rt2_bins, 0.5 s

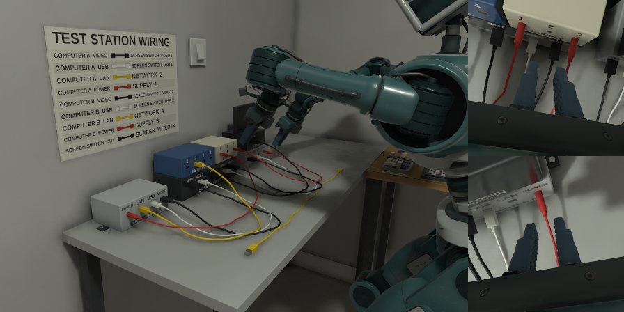R 570 -243 85, 51 -4 -86, -9 -100 -1, 21. L 563 15 149, 51 3 -86, 4 -100 -1, 20. Base. Camera -21 1003 420, 52 -81 -27, -84 -54 1

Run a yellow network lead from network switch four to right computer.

0 83 128 133 126 129 61 203 77 197 128 129 128 200 204 128 128 128
